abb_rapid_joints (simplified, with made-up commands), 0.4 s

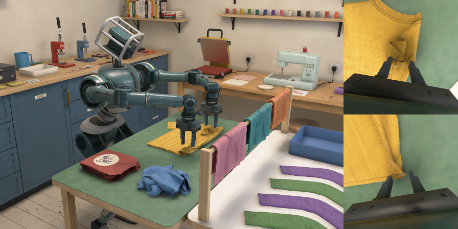R joints 100 22 -105 65 -77 84 -49, 578 -141 842, 0 0 -100, 100 1 0, 45. L joints 91 28 -87 75 90 -93 -41, 553 148 840, 1 0 -100, 100 2 1, 45. Torso joints 253. Base. Camera 1361 -1491 1534, -51 79 -33, 84 55 0
T_ROB_R: MoveAbsJ [100.1,21.7,-104.6,65.1,-76.7,84.2,-49.2], v10, fine, tool0;
T_ROB_R: g_MoveTo 44.8;
T_ROB_L: MoveAbsJ [90.7,27.7,-87.4,75.2,89.5,-92.6,-41.4], v10, fine, tool0;
T_ROB_L: g_MoveTo 44.7;
Set_torso [253.0];
Set_base [0.0,0.0,0.0];

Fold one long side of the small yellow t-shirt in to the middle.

T_ROB_R: MoveAbsJ [97.6,21.8,-105.3,65.1,-78.1,81.7,-49.2], v80, fine, tool0;
T_ROB_L: MoveAbsJ [87.9,29.2,-88.0,76.7,87.7,-90.0,-41.5], v80, fine, tool0;
